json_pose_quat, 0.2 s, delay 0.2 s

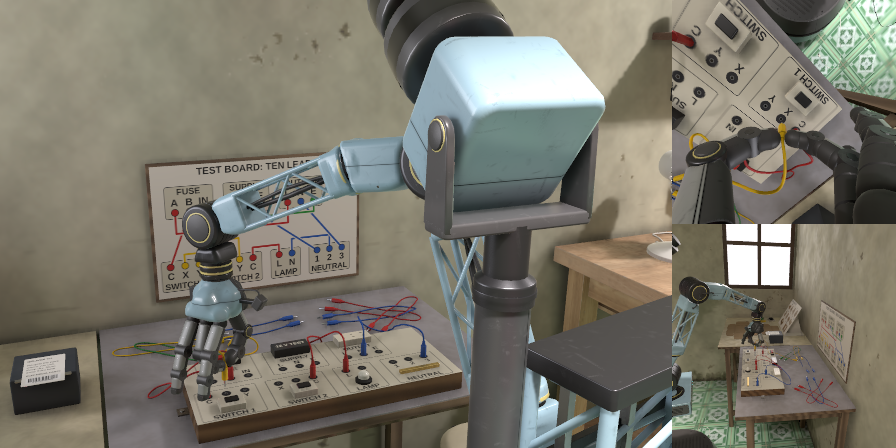R 602 228 919, -8 1 -100, -48 88 4, 4, tips 0 -16 159, 30 95 176, 0 11 161, -30 96 176. Camera -469 645 1519, 82 -51 -27, -53 -85 0
{"arm": {"position": [0.602, 0.228, 0.919], "rotation": [0.037, 0.249, -0.968, -0.012], "gripper": 0.004, "thumb": [0.000, -0.016, 0.159], "index": [0.030, 0.095, 0.176], "middle": [0.000, 0.011, 0.161], "ring": [-0.030, 0.096, 0.176]}}

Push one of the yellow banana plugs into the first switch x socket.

{"arm": {"position": [0.602, 0.227, 0.916], "rotation": [0.038, 0.249, -0.968, -0.012], "gripper": 0.000, "thumb": [0.000, -0.001, 0.148], "middle": [0.000, -0.014, 0.144]}}
